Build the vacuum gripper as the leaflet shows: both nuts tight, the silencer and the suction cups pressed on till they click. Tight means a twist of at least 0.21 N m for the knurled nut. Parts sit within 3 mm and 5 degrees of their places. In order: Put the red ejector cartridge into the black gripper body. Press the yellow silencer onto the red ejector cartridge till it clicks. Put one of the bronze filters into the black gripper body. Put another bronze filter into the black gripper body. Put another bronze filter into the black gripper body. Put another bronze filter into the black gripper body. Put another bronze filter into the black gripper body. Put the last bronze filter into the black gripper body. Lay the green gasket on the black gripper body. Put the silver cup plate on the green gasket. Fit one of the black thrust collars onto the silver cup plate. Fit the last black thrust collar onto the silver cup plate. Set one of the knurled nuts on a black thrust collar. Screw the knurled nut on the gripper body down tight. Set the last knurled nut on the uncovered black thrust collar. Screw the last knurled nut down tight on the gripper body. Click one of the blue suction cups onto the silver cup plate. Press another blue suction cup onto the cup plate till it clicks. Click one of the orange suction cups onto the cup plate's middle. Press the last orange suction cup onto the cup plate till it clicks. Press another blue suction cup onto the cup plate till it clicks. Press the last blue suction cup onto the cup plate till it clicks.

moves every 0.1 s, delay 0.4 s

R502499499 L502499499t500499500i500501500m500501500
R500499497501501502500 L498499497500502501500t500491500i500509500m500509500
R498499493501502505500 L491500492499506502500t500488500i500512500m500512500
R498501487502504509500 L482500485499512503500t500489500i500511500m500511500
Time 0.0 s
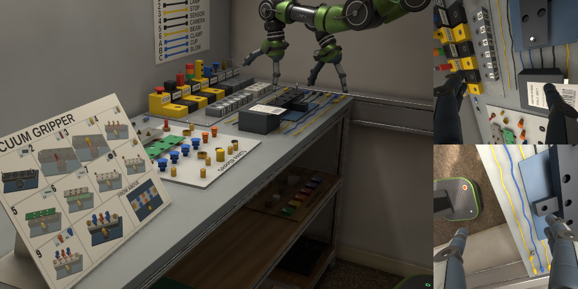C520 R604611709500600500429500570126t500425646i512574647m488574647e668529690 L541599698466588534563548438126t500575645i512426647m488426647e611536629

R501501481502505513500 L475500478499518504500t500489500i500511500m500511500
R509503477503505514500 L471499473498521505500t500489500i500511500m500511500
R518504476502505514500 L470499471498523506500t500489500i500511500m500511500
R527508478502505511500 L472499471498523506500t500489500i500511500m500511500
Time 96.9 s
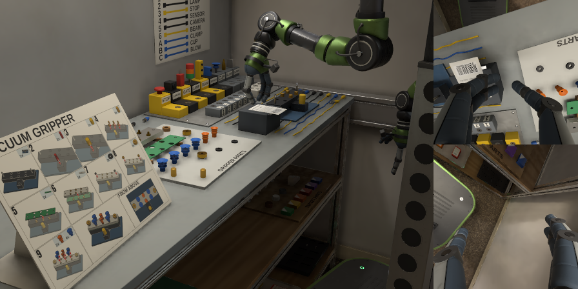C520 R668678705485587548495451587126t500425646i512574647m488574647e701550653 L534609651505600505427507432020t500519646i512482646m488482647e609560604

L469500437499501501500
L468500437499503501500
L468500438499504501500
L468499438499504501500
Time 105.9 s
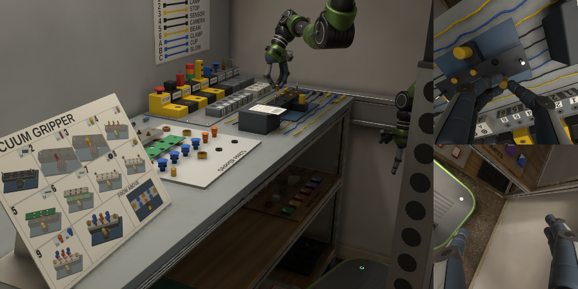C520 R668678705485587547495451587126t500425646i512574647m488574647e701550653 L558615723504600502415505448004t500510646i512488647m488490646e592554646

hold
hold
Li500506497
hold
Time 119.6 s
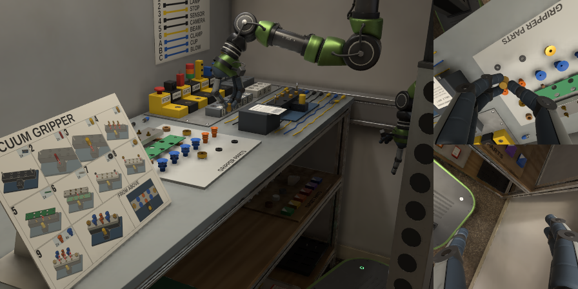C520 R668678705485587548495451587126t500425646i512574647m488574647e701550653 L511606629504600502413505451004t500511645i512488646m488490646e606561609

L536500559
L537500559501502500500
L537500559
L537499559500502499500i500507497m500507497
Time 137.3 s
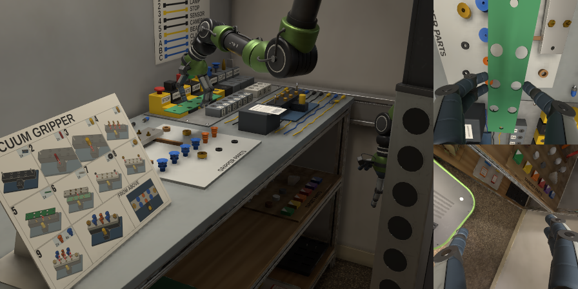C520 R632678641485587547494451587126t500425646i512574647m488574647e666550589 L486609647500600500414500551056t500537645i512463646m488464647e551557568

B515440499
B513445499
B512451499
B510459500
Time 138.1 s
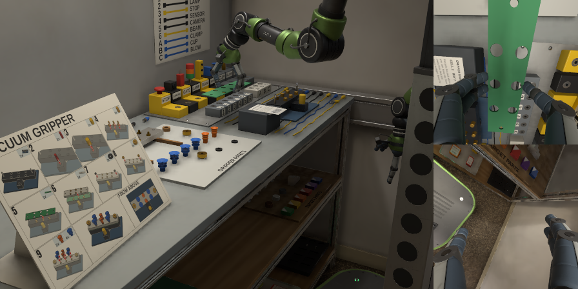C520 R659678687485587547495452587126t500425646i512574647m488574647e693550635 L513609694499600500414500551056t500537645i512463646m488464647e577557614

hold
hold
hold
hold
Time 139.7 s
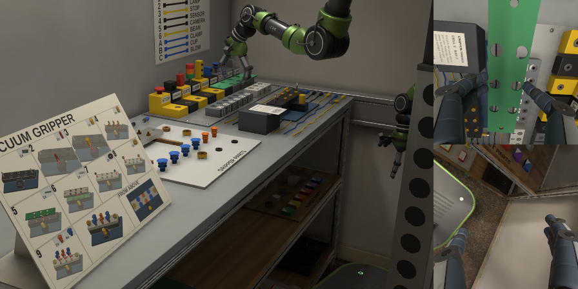C520 R664678696485587547495451587126t500425646i512574647m488574647e698550644 L519602703500600500414500551056t500537645i512463646m488464647e583557624

L565498526500499499500
L565499526
L566500526500499499500
L565503525
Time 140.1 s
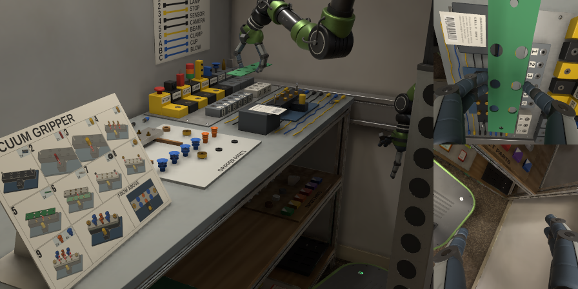C520 R664678696485587547495451587126t500425646i512574647m488574647e698550644 L532594709500600500414500551056t500537645i512463646m488464647e586557626

L562513524
L556525522499499499500
L543542516
L530552511
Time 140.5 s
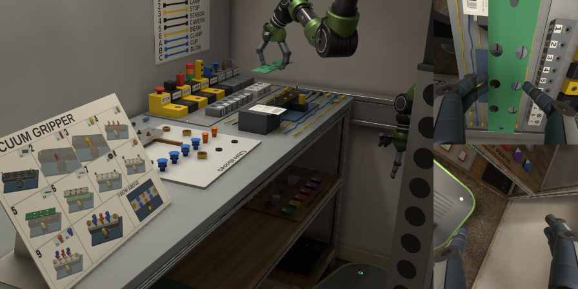C520 R664678696485587547495451587126t500425646i512574647m488574647e698550644 L556594720500600499413501550056t500537645i512463646m488464647e591557629

L517551505
L508541502501500499500
L503524500
hold
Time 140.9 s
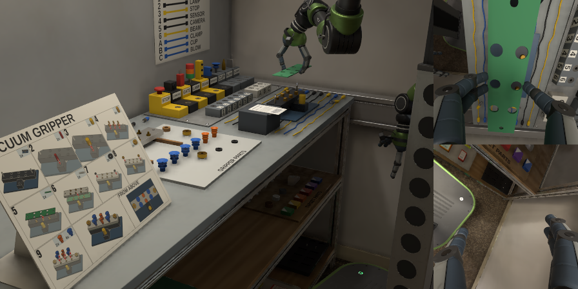C520 R664678696485587547495451587126t500425646i512574647m488574647e698550644 L573599727500600498413501549056t500537645i512463646m488464647e596555634

hold
hold
hold
hold
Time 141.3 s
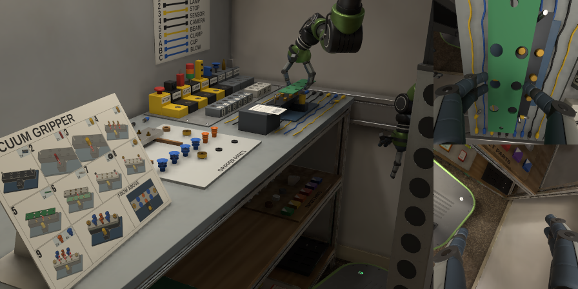C520 R664678696485587547495451587126t500425646i512574647m488574647e698550644 L579615729501600498413502549056t500537645i512463646m488464647e597555636

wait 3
L499500499
hold
hold
L500499499
hold
hold
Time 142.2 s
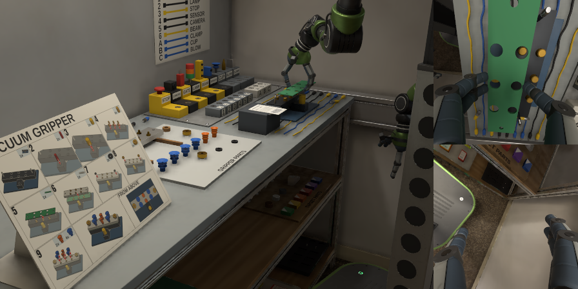C520 R664678696485587547495451587126t500425646i512574647m488574647e698550644 L579617729502600499413502549056t500537645i512463646m488464647e597555635

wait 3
L497499501
L493499503
L487499506
L484499508
L481499510
L481499510
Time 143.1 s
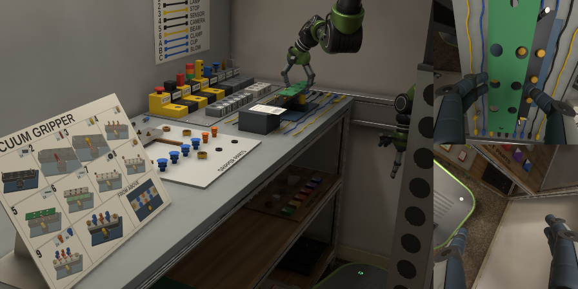C520 R664678696485587547495451587126t500425646i512574647m488574647e698550644 L579617730502600499413502549056t500537645i512463646m488464647e597555635

L485500508500500499500
L489501505
L494502502
L497502500501500500500
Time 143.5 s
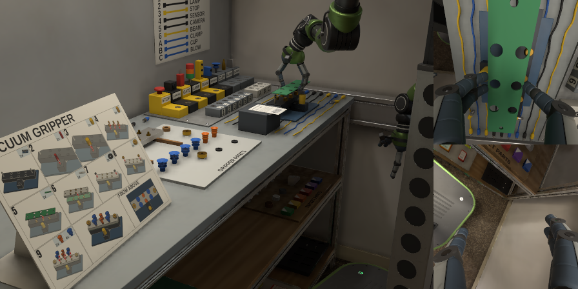C520 R664678696485587547495451587126t500425646i512574647m488574647e698550644 L574617732502600499413502549056t500537645i512463646m488464647e595554638

L499502499
L500502499
L501502499
L501502499
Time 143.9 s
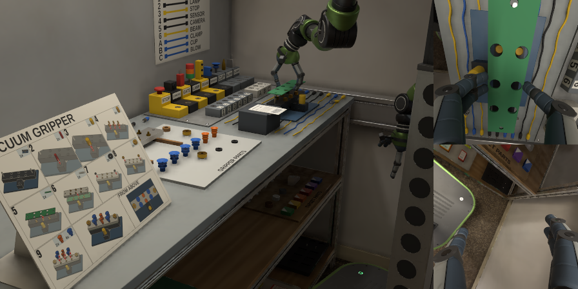C520 R664678696485587547495451587126t500425646i512574647m488574647e698550644 L570617735503600498413503549056t500537645i512463646m488464647e593552641

hold
L500501499
hold
hold
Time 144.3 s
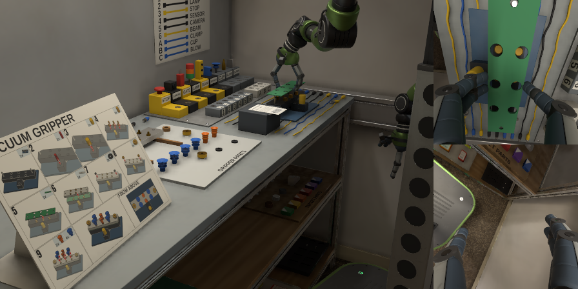C520 R664678696485587547495451587126t500425646i512574647m488574647e698550644 L570618735503600499413503549056t500537645i512463646m488464647e593552641

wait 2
L500501499
L500503499
L500505499
L500506499
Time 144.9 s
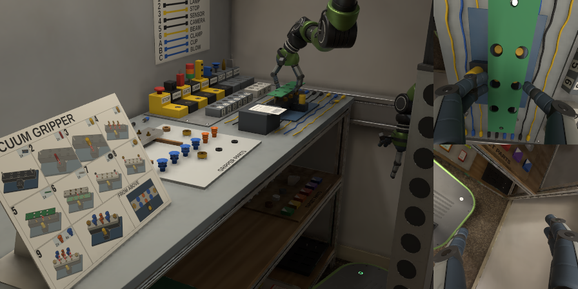C520 R664678696485587547495451587126t500425646i512574647m488574647e698550644 L570619735503600499413503549056t500537645i512463646m488464647e593552641

L500506499
L500506499
L501506499
L501506499
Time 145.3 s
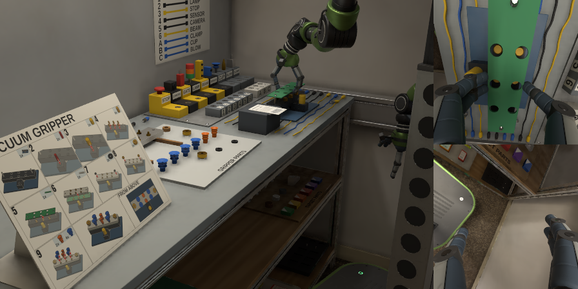C520 R664678696485587547495451587126t500425646i512574647m488574647e698550644 L570620735503600499413503549056t500537645i512463646m488464647e593552641

L501506499
L500506499
L500506499
L500506499
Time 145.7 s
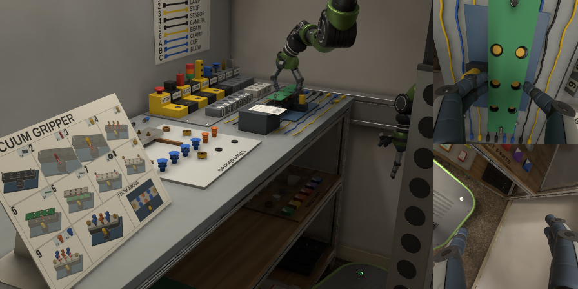C520 R664678696485587547495451587126t500425646i512574647m488574647e698550644 L570623735503600499413503549056t500537645i512463646m488464647e593552642

hold
hold
hold
hold
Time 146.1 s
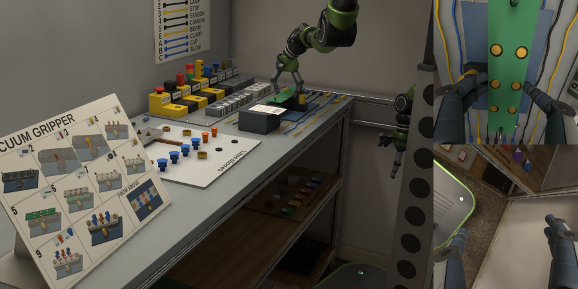C520 R664678696485587547495451587126t500425646i512574647m488574647e698550644 L570625735503600499413503549056t500537645i512463646m488464647e593552642

Lt500497500i500503500m500503500
Lt500500501i500501500m500501500
Lt500501500i500498500m500498500
Lt500501500i500498500m500498500
L500493498t500501499
L500482498
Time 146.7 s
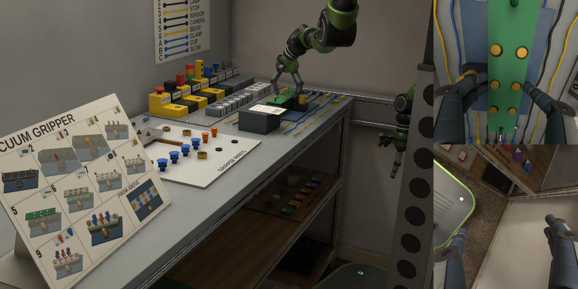C520 R664678696485587547495451587126t500425646i512574647m488574647e698550644 L570626735503600499413503549056t500537646i512463646m488464647e593552643

L496469497t500505500i500496500m500496500
L489458494t500504500
L476458488500501501500
L461467481
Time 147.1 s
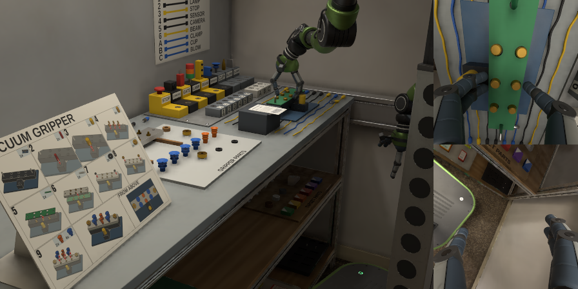C520 R664678696485587547495451587126t500425646i512574647m488574647e698550644 L570625735503600499413503549059t500539645i512462646m488462647e593552643

L450480475
L444490473500500501500
L442496472
L441498473
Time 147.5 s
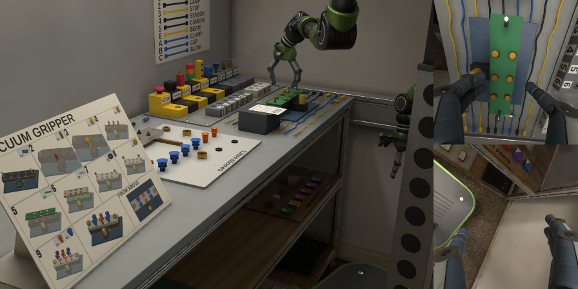C520 R664678696485587547495451587126t500425646i512574647m488574647e698550644 L565612733502600499413502549067t500543645i512459646m488459647e592553639

L441499473501501501500
L442499472
L442500472
L442499472500500502500
